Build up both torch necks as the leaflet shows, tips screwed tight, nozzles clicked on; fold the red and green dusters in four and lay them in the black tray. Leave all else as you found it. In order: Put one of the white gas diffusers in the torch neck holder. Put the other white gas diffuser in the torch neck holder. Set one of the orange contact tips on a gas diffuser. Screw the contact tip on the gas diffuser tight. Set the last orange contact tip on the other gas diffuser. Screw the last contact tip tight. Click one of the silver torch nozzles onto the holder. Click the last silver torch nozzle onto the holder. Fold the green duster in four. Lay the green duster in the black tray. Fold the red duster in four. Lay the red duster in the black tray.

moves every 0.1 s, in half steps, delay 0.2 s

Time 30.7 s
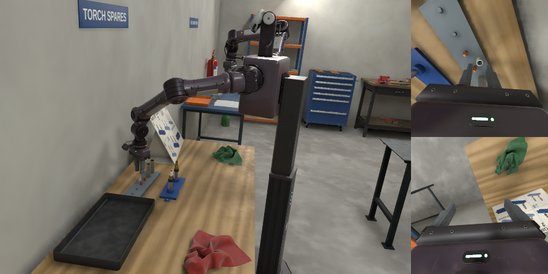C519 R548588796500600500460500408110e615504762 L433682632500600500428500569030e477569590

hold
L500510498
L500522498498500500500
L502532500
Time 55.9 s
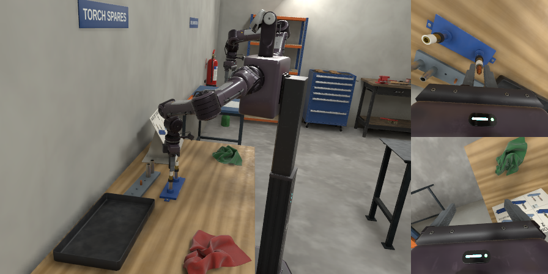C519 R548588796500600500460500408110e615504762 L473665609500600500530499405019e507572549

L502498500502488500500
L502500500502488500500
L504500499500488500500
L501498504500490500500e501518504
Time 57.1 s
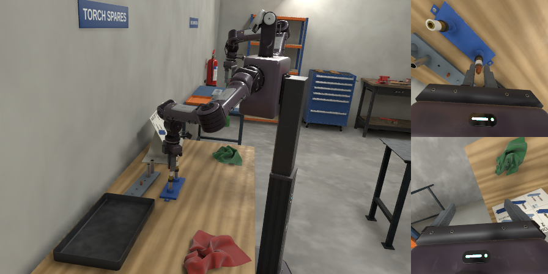C519 R548588796500600500460500408110e615504762 L473665609500600500551500414019e513583549

hold
hold
hold
hold
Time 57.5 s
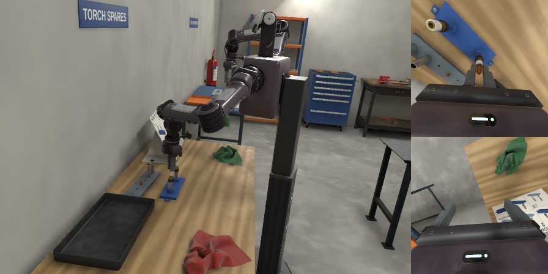C519 R548588796500600500460500408110e614504762 L473665609500600500551500414012e513584549

hold
L504498499500546500500e485476499
L504498499498592500500e477458497
L504498499498608500500
L506498499500610500500
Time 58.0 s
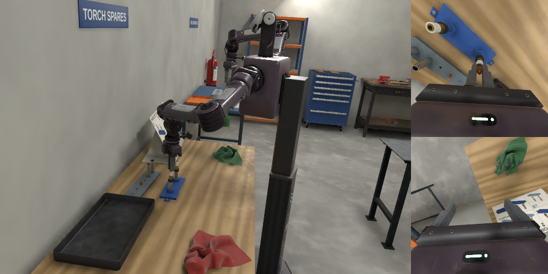C519 R548588796500600500460500408110e615504762 L473665609500600500530500405011e510579549

L506498499500612500500
L505498497498610500500
L505498497500610500500
L503498497500610500500
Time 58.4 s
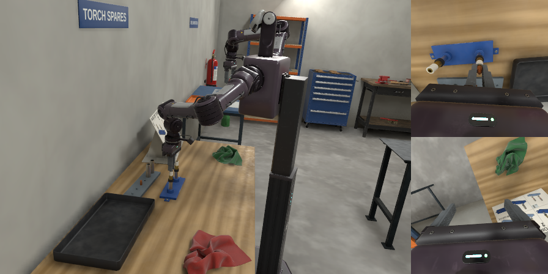C519 R548588796500600500460500408110e615504762 L473665609500600500449500414011e510577548

L503498497498610500500
L503498497498610500500
L503498497500610500500
L503498497500610500500
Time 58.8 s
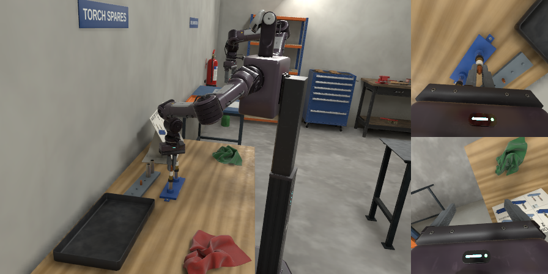C519 R548588796500600500460500408110e615504762 L473665609500600500402500480011e509576548

L503498497498610500500
L503498497498610500500
L503498497500610500500
L503498497500610500500
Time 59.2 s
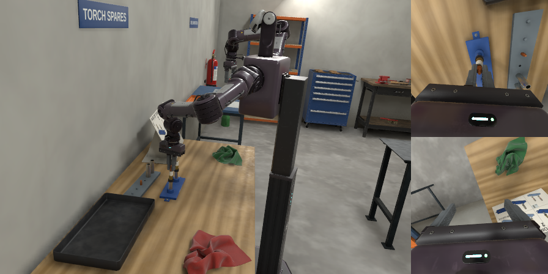C519 R548588796500600500460500408110e615504762 L473665609500600500414500550011e509576548

L503498497500610502500
L503498497500610502500
L503498497498610500500
L504496499498610500500
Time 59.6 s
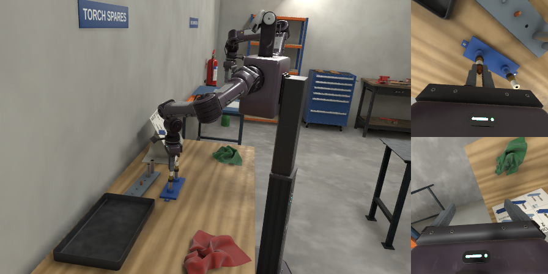C519 R548588796500600500460500408110e615504762 L473665609500600500480500598011e509575548

L504496499500608500500
L504498499500608500500
L504498499500610500500
L504498499500610500500
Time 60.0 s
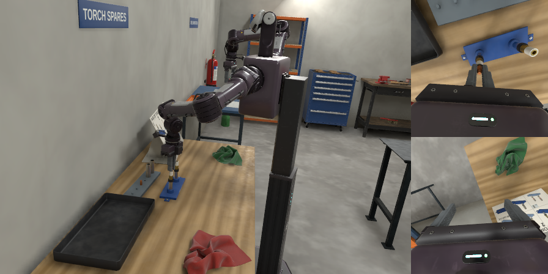C519 R548588796500600500460500408110e615504762 L473665609500600500559500581011e509574548

L504496499500610500500
L504496499500610500500
L504496499500610500500
L504496499500602500510
